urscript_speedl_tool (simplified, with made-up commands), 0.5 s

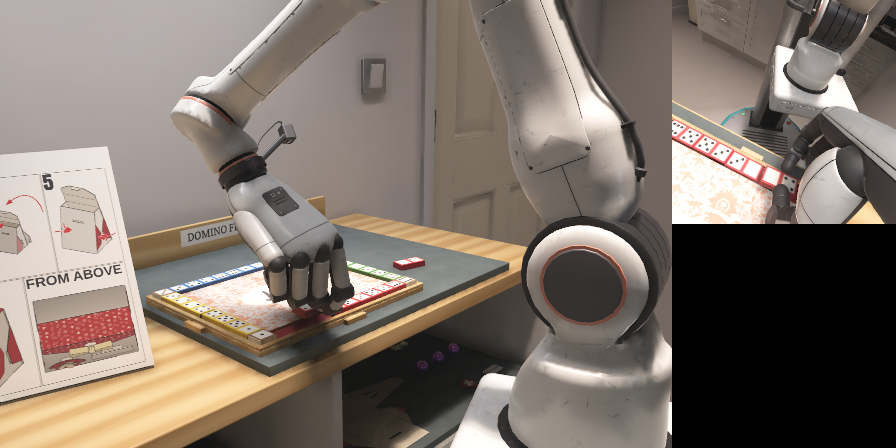R -40 328 841, 6 97 22, 71 11 -70, 9, tips 24 44 155, 25 85 157, 9 64 89, -15 60 80, -31 59 73. Base. Camera 372, 0 24 97, 100 2 0

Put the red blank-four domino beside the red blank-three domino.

speedl(in_tool([-0.001, 0.007, 0.019, -0.03, 0.12, 0.04]), a=5)
rq_move(255)
set_thumb([0.000, 0.000, 0.000])
set_index([0.000, 0.000, 0.000])
set_middle([0.000, 0.000, 0.000])
set_ring([0.000, 0.000, 0.000])
set_little([0.000, 0.000, 0.000])
set_base([0.000, 0.000, 0.000])
